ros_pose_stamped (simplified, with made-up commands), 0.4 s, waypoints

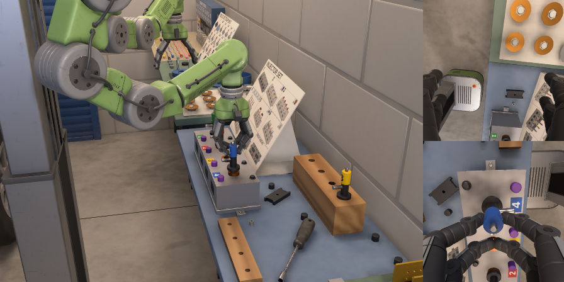R 383 12 156, -1 0 -100, -100 0 1, 16, tips 18 -16 146, 18 16 146, -18 6 142, -18 -5 142. L 300 583 258, 0 0 -100, 100 9 0, 126, tips 18 74 147, 18 -74 147, -18 -74 147, -18 74 147. Base. Camera 131 -1096 682, 16 90 -41, 98 -18 -2
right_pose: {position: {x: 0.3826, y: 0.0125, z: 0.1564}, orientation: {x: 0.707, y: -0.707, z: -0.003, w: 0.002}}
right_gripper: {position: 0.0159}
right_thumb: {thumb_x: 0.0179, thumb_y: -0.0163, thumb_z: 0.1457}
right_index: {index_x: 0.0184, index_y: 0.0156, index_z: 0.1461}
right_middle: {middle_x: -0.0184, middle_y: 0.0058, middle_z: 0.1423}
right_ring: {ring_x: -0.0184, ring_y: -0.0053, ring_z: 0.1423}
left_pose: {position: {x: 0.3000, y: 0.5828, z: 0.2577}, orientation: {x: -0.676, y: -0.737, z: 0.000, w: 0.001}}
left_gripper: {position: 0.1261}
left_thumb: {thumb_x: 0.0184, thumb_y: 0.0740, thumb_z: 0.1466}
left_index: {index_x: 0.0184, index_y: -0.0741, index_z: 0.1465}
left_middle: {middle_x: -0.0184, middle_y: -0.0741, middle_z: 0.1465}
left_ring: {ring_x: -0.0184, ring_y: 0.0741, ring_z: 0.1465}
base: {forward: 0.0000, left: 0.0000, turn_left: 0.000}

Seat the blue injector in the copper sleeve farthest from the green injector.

right_pose: {position: {x: 0.3828, y: 0.0123, z: 0.1471}, orientation: {x: 0.705, y: -0.709, z: -0.003, w: 0.000}}
right_gripper: {position: 0.0015}
right_thumb: {thumb_x: 0.0180, thumb_y: -0.0001, thumb_z: 0.1386}
right_index: {index_x: 0.0184, index_y: -0.0067, index_z: 0.1358}
right_middle: {middle_x: -0.0184, middle_y: -0.0057, middle_z: 0.1358}
right_ring: {ring_x: -0.0184, ring_y: 0.0062, ring_z: 0.1359}
left_pose: {position: {x: 0.2997, y: 0.5827, z: 0.2579}, orientation: {x: -0.681, y: -0.732, z: 0.000, w: 0.001}}
base: {forward: -0.0005, left: 0.0006, turn_left: 0.000}
